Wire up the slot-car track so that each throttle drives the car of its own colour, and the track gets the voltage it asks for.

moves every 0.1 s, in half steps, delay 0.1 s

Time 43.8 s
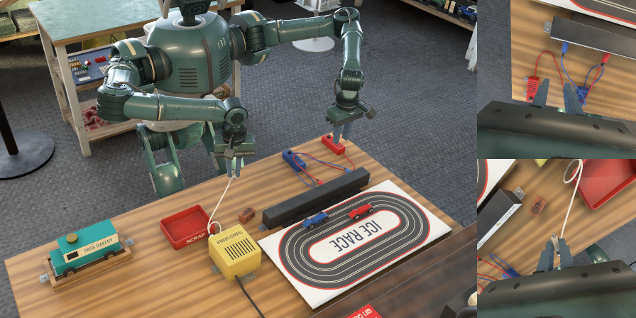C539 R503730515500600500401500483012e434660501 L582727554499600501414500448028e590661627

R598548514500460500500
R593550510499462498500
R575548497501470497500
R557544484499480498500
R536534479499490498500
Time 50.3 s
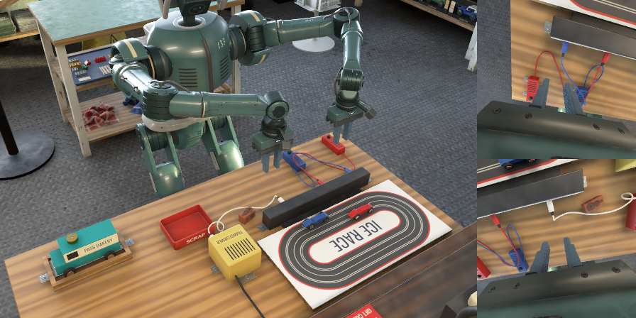C539 R525727520500600500414500448028e451661508 L582727554499600501414500448028e590661627

done
